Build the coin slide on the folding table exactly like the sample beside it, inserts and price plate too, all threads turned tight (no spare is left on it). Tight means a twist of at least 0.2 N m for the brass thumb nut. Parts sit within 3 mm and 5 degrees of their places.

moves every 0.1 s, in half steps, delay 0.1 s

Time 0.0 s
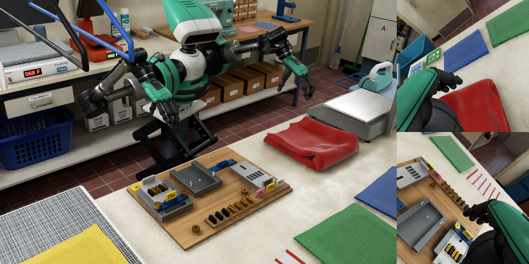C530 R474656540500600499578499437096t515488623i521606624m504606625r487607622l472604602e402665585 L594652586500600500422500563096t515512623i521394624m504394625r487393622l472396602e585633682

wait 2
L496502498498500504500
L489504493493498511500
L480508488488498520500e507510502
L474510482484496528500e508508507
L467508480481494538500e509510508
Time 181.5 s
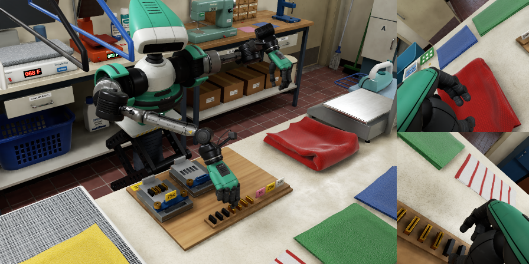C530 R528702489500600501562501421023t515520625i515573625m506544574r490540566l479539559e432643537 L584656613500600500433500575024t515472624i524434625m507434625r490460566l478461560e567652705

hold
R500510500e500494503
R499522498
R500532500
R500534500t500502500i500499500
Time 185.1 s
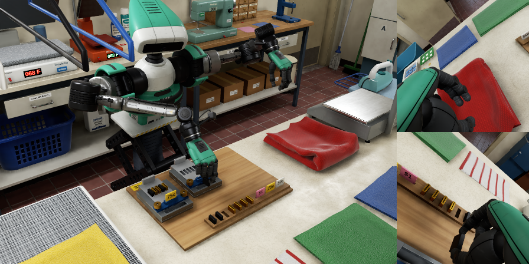C530 R509696515501600499561499421013t515528624i515567625m506545563r490542556l478542551e406634538 L584656613500600500433500575024t515472624i524434625m507434625r490460566l478461560e567652705

R437502592
R439502588503502500500
R448512576
R458522560e472510507
R474536538e490506503
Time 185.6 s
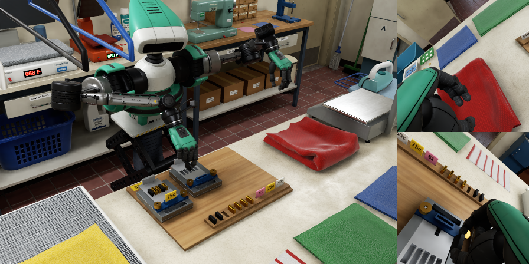C530 R495696535502600500560499420013t515528624i515567625m506545563r490542556l478542551e395637540 L584656614500600500433500575024t515472624i524434625m507434625r490460566l478461560e567652705

R488540517
R496530505
hold
hold
hold
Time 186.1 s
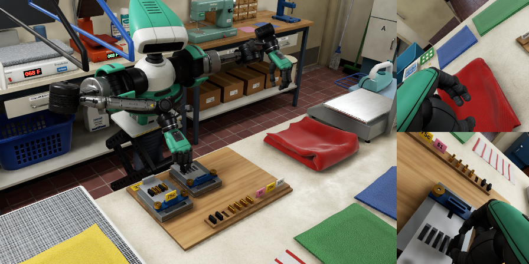C530 R492703540501600500560500420013t515528624i515567625m506545563r490542556l478542551e393638540 L584656613500600500433500575024t515472624i524434625m507434625r490460566l478461560e567652705

R499502506497502500500
R499506508496504501500
R498508507
R498508501
R498508497
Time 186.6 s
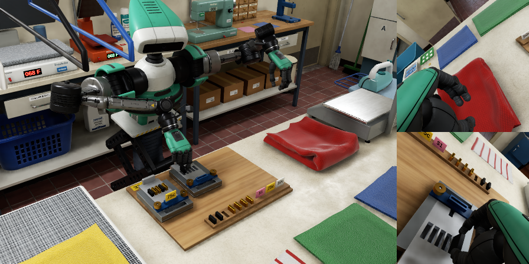C530 R491705541500600498559498419013t515528624i515567625m506545563r490542556l478542551e395638539 L585656614500600500433500575024t515472624i524434625m507434625r490460566l478461560e567652705

R499508496
R499508496
R500508500
R500512500
R501514502
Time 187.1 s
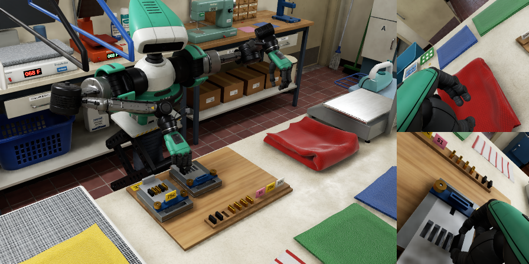C530 R491707540500600499559499419013t515528624i515567625m506545563r490542556l478542551e395639539 L584656614500600500433500575024t515472624i524434625m507434625r490460566l478461560e567652705

R500510500
Rt502514496m500500499r500501499
hold
hold
Rt501507498i501493498
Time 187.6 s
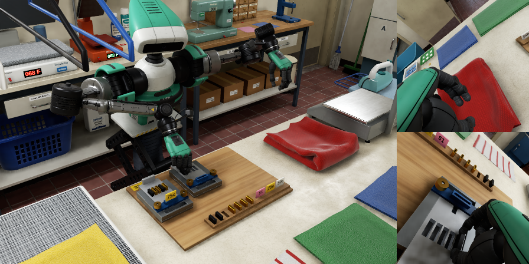C530 R491708540500600499559499419013t515528624i515567625m506545562r490543556l478542551e395639539 L584656614500600500433500575024t515472624i524434625m507434625r490460566l478461560e567652705

Rt499500500i500500501m500500501
Rt500499500i500501500
Rt500499500i500501500
Rt500498500i500502500
Rt500498500i500503500
Rt500497500i500503500
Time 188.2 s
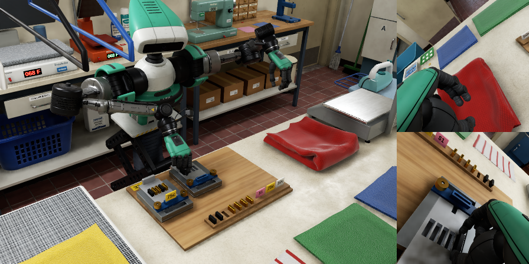C530 R491709540500600499559499419017t515525624i515569626m506545563r490543556l478542551e395640539 L584656614500600500433500575024t515472624i524434625m507434625r490460566l478461560e567652705

Rt500497500i500501500m500499503r500498503l500499501
Rm500499507r500497504l501498505
Rm500499507r500498506l500499503
R500488500i500501500m500500506l501498503
R502470499m500500504l501499504
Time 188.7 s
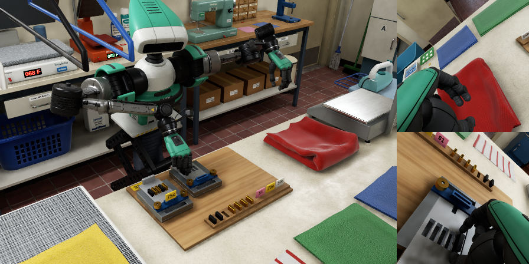C530 R491709540500600499559499419020t515522624i515571626m506543570r490540561l478540555e395639539 L584656614500600500433500575024t515472624i524434625m507434625r490460566l478461560e567652705

R513454490t500498500i500502500r500500502
R529452475m500500502r500500502
R548464455500498500500t500499500r500500502l500500502
R563482438r500500502
R574496429501498502500r500500502
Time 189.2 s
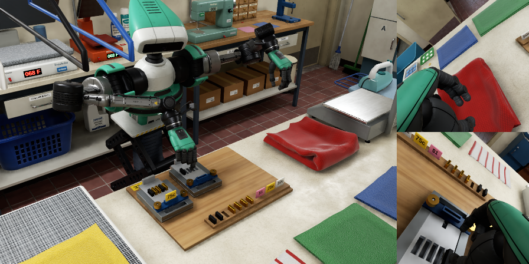C530 R497699535500600499559499419023t515520624i515574626m506543574r490540564l479539559e398636539 L584656614500600500433500575024t515472624i524434625m507434625r490460566l478461560e567652705

R579500426e571492490
R579500426502498499500e573496493
R576498425499498498500e576500497
R576500425499498498500e577508498
R579500426499498498500e580512501
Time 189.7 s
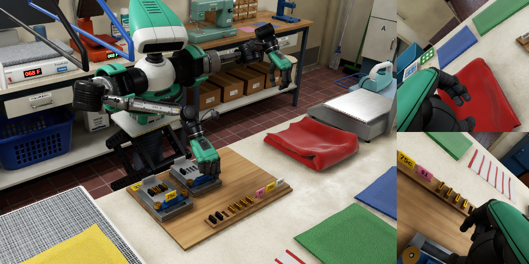C530 R518699515499600500561500421023t515520624i515574626m506543574r490540566l478539560e420635537 L584656614500600500433500575024t515472624i524434625m507434625r490460566l478461560e567652705

R577500427499498498500e579518504
R574498429499498498500e583520509
R561506442499498498500
R542516460
R522518476
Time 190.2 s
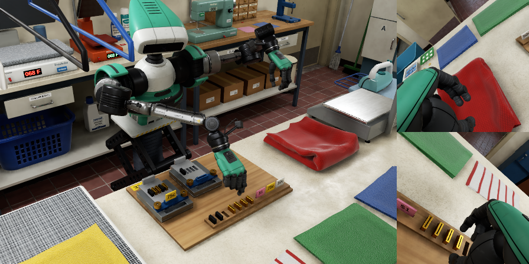C530 R537700499499600500562501422023t515520624i515574626m506543574r490540566l478539560e439641539 L585656614500600500433500575024t515472624i524434625m507434625r490460566l478461560e567652705

hold
hold
hold
R500500500500500500500
hold
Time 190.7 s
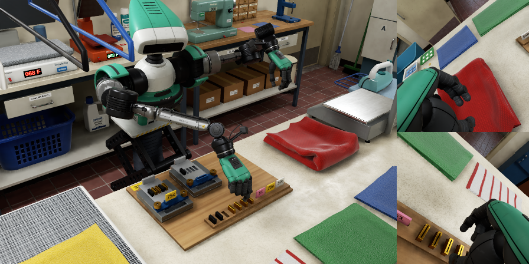C530 R538702497500600500562500422023t515520624i515574626m506543574r490540566l478539560e440642539 L584656614500600500433500575024t515472624i524434625m507434625r490460566l478461560e567652705

hold
R501512502
R503526500
R503536500
R502536499i499499500
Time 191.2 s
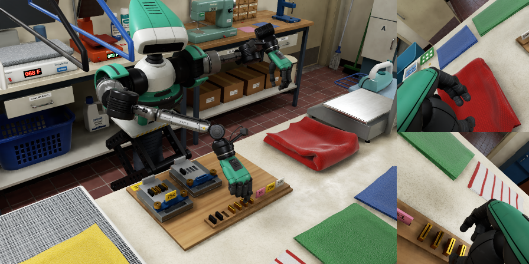C530 R539704497500600500562500422023t515520624i515574626m506543574r490540566l478539560e441643539 L584656614500600500433500575024t515472624i524434625m507434625r490460566l478461560e567652705

R499532498t500505499i500494499m500500499r500500499l500500499
R500526500t500501500i500498500m499500500r501500500l501500500
R498516501r500500501
Rm500500501r500500501
hold
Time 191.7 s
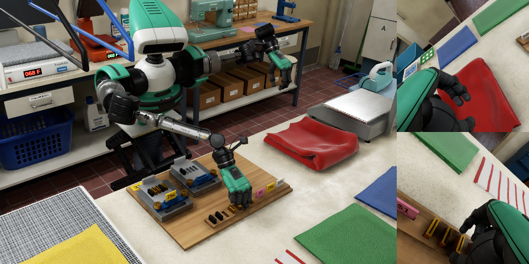C530 R539712497500600500562500422020t515522624i515571626m506543574r490540566l479539560e442647539 L584656614500600500433500575024t515472624i524434625m507434625r490460566l478461560e567652705

Rt500502500i499496500
Rt501505500i500494500
Rt500505500i500494500
Rt500505500i500493500
Rt500502500i500496499
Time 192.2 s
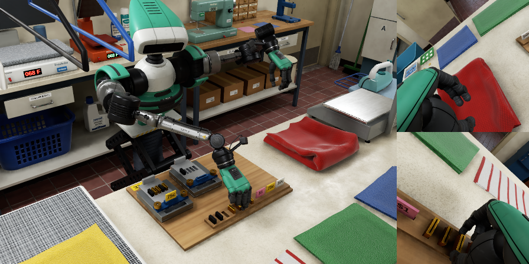C530 R539712497500600500562500422015t515525625i515567626m506543574r490540566l479539560e442647539 L584656614500600500433500575024t515472624i524434625m507434625r490460566l478461560e567652705

Rt501507498i501491497m500500498r500500498l500500498
Rt501513496i502487495m500500497r500500497l500500497
Rt501515496i502486496m500500497r500500497
Rt501516496m500500497r500500497l501500497
Rm500500497r500500497
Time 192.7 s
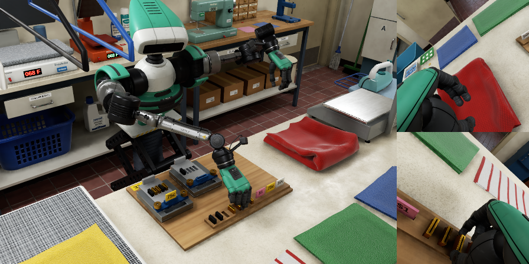C530 R539712497500600500562500422014t515525624i515565625m506543571r490540563l479539557e442647539 L585656613500600500433500575024t515472624i524434625m507434625r490460566l478461560e567652705

Rt501515496m500500497r500500497l501501498
Rm500500497r500500497l500500498
hold
R500496500t501514497m500500497r500501497l500500498
R500478500
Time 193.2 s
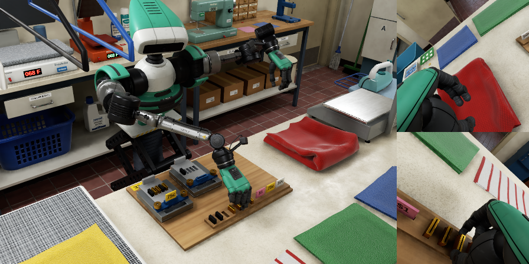C530 R539712497500600500562500422013t515526624i515565625m507543567r490540559l479539553e442647539 L585656614500600500433500575024t515472624i524434625m507434625r490460566l478461560e567652705

R498458501m500500497l500501499e498476504
R494438505
R488430514m500501498r499501499l500501499
R469444532
R452464552500502500500
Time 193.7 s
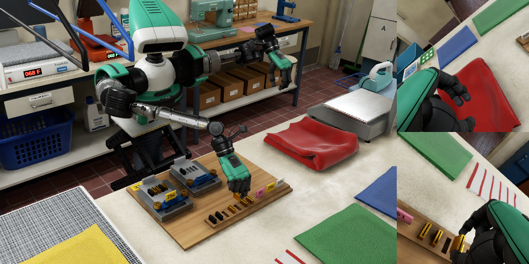C530 R536698500500600500562500422014t515526624i515565625m507544563r490541557l479541552e437640539 L585656614500600500433500575024t515472624i524434625m507434625r490460566l478461560e567652705

R433484567m500501500r500501499l500501499e421466493
R425494576
R423500580
R424502582
R423502580e427492504
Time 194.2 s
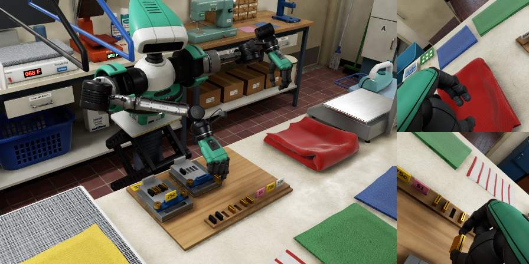C530 R518696518501600499561499421014t515526624i515565625m507545563r490542556l478542551e417635537 L584656614500600500433500575024t515472624i524434625m507434625r490460566l478461560e567652705

R423500580e429494507
R421500581501502502500e433498509
R425502579e436502509
R433510570
R447520556
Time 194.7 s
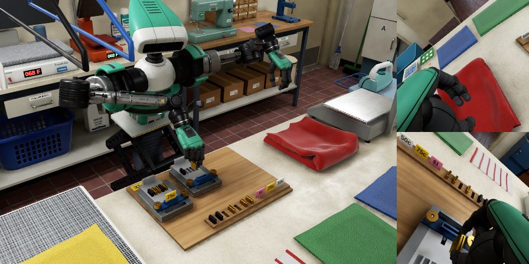C530 R499697537501600499561499420014t515526624i515565625m507545563r490542556l478542551e400635539 L584656614500600500433500575024t515472624i524434625m507434625r490460566l478461560e567652705

R467532536
R485538517
R495528504
hold
hold
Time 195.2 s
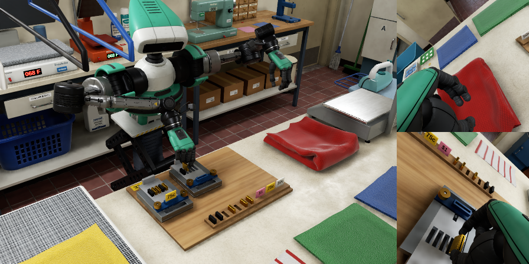C530 R494703542500600500561500420014t515526624i515565625m507545563r490542556l478542551e397638539 L585656613500600500433500575024t515472624i524434625m507434625r490460566l478461560e567652705

hold
R502504503501500502500
R504508505501500504500
R502508503
R500506500
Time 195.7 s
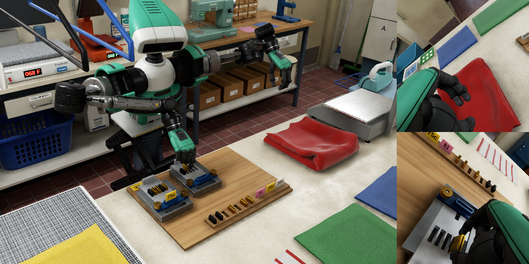C530 R495704543498600500561501420014t515526624i515565625m507545563r490542556l478542551e399637538 L584656614500600500433500575024t515472624i524434625m507434625r490460566l478461560e567652705

R499508496
R499508496
R499508498
R500508500
R500512500
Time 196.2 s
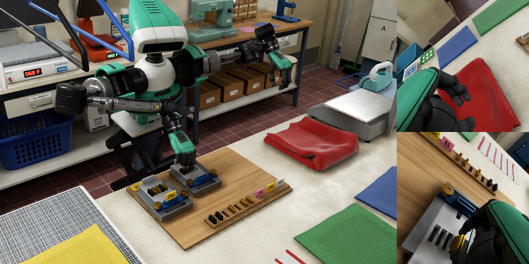C530 R495707542498600500561501420014t515526624i515565625m507545563r490542556l478542551e399638538 L584656613500600500433500575024t515472624i524434625m507434625r490460566l478461560e567652705

R501514502e504496499
hold
R498502501
hold
hold
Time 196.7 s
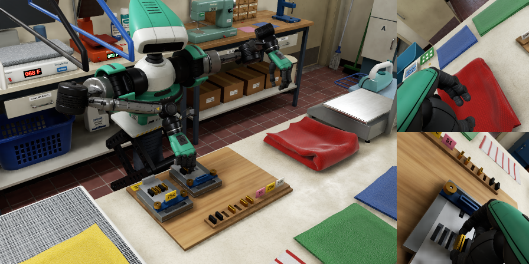C530 R495709542498600500561501421014t515526624i515565625m507545563r490542556l478542551e400638538 L584656614500600500433500575024t515472624i524434625m507434625r490460566l478461560e567652705

Rt501511497i502489497r500501500
R500500500t500504499i500496499
Rt500499500i500501500r500499500
Rt500499500r500499500
Rt500499500i500502500
Rt500498500i500503500
Rt500496500i500506500m500499502r500500501l500499501
Ri500506500m500499505r500498503l500499503
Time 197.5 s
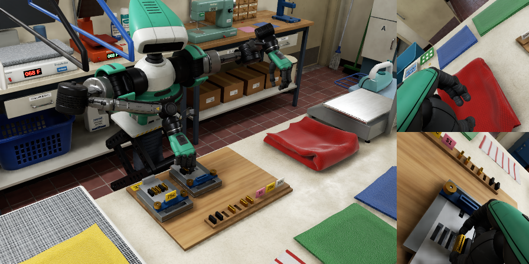C530 R495709542498600500561501420019t515523624i515568625m507545563r490542556l478542551e400638538 L584656614500600500433500575024t515472624i524434625m507434625r490460566l478461560e567652705

Rt500499500i500505500m500498507r500499506
Ri500503500m500499507r500499504l501499506
R500496500m500500506l500500504
R502480499r500500502l500500503
R506460495t500499500r500500502l500500502
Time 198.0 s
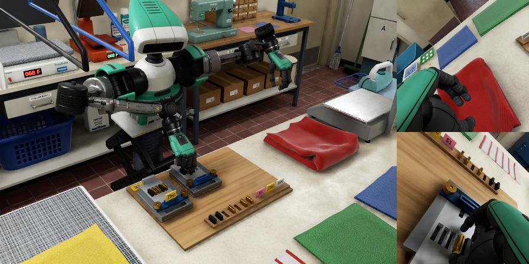C530 R495707542498600500561502421023t515521624i515574625m507543573r490540562l478540557e400638538 L584656613500600500433500575024t515472624i524434625m507434625r490460566l478461560e567652705

R521452481i500499500r500500502
R541460465500498500500r500500502
R562476449r500500502e548484496
R575492437r500500502l501499501e561490493
R580498430500500497500e566496494
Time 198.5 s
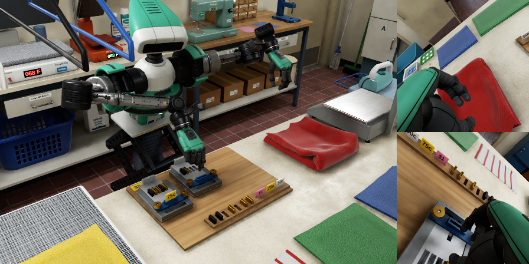C530 R504700534498600500561502421023t515520624i515574625m507544574r490540565l478540559e405635538 L584656614500600500433500575024t515472624i524434625m507434625r490460566l478461560e567652705

R582500429e570500496
R582498429e574504498
R580500430499498498500e574508501
R580500430e575510505
R580502430498498497500
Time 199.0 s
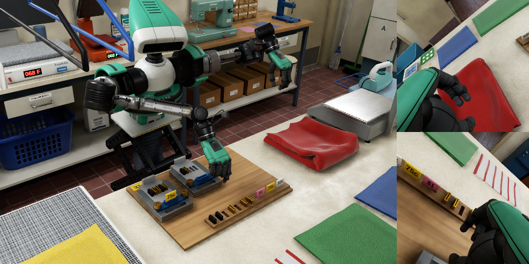C530 R527700515498600501562502422023t515520624i515574625m507544574r490540566l479539560e427635538 L584656614500600500433500575024t515472624i524434625m507434625r490460566l478461560e567652705

R581500432
R573502438
R554510453
R532516470
R515514486
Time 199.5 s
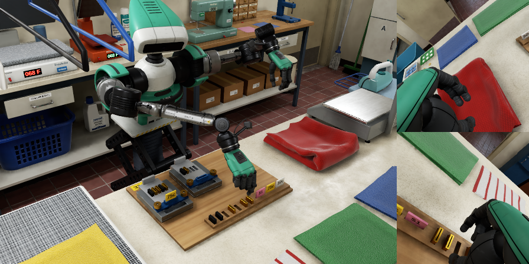C530 R543701502499600501562501422023t515520624i515574625m507544574r490540566l479539560e445643541 L585656614500600500433500575024t515472624i524434625m507434625r490460566l478461560e567652705

hold
hold
hold
hold
R499512498
R499524496
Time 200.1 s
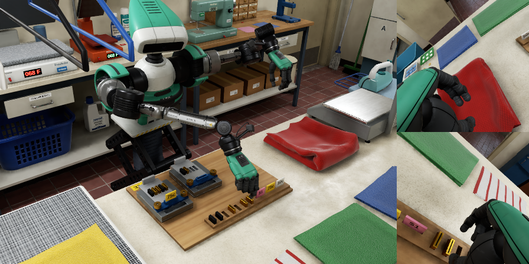C530 R544702502500600500562500422023t515520624i515574625m507544574r490540566l479539560e445643541 L584656614500600500433500575024t515472624i524434625m507434625r490460566l478461560e567652705

R499534496e504512499
R499534498500502500500t500502500i500498500e506508501
R500532500t501505500i501496500
R500524503t500501500i500499500
R498516501
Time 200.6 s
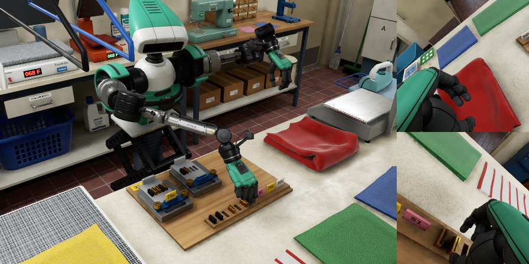C530 R544709501500600500562500421020t515522624i515572625m507544574r490540566l479539560e446646541 L585656613500600500433500575024t515472624i524434625m507434625r490460566l478461560e567651705

hold
hold
Rt500502500i500498500
Rt500505500i500495500
hold
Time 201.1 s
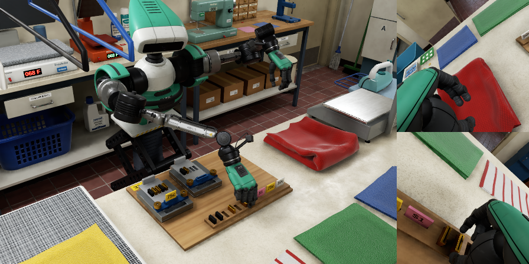C530 R544712501500600500562500421020t515523624i515571625m507544574r490540566l479539560e446647541 L584656614500600500433500575024t515472624i524434625m507434625r490460566l478461560e567652705

Rt500504500i500495500
Rt500499500i500495500
Rt500503499i500497499
Rt501509498i501492498m500500498r500500498l500500498
Rt502516496i502489496m500500497r500500497
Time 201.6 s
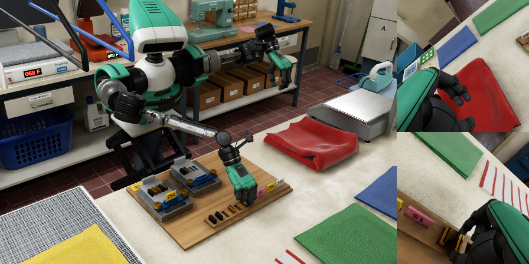C530 R544712501500600500562500421015t515525624i515566625m507544574r490540566l479539559e446647541 L585656614500600500433500575024t515472624i524434625m507434625r490460566l478461560e567652705

Ri502488496m500500497r500500497l501500497
Rt501515496i502487496m500500497r500500497
Rm500500497r500500497l501501497
Rm500500497r500500497
Rm500500497r500500497l500500498
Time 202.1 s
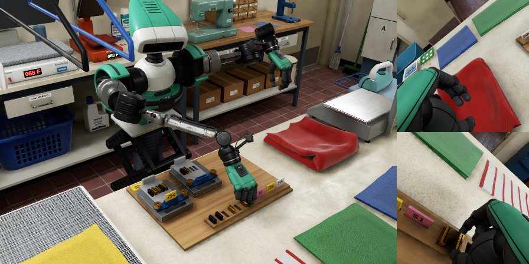C530 R544712501500600500562500421013t515527624i516566625m507544569r490540561l479540555e446647541 L584656614500600500433500575024t515472624i524434625m507434625r490460566l478461560e567652705

R500496500m500500497r500501497l500500498
R500478500
R501458502m500500497l500501498
R495438506r499501499
R485432514
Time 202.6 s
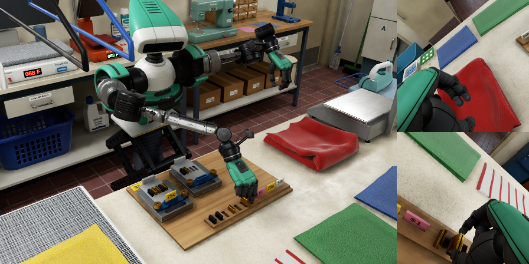C530 R544705501500600500562500421013t515527624i516566625m507544564r490541557l479541552e445644541 L585656613500600500433500575024t515472624i524434625m507434625r490460566l478461560e567652705

R466444531m500501499r499501499l500501499e457458493
R447466552e435456492
R429484565e420462489
R421494571r500501499e416474490
R419502575e418482493
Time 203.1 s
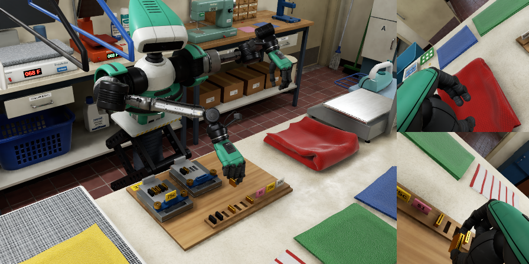C530 R530696514500600499562499421014t515527624i516566625m507545563r490542556l478541551e429635538 L584656614500600500433500575024t515472624i524434625m507434625r490460566l478461560e567652705

R421500577e422484497
R421500577501502502500e426490499
R418502577e428494502
R419500575
R421502574
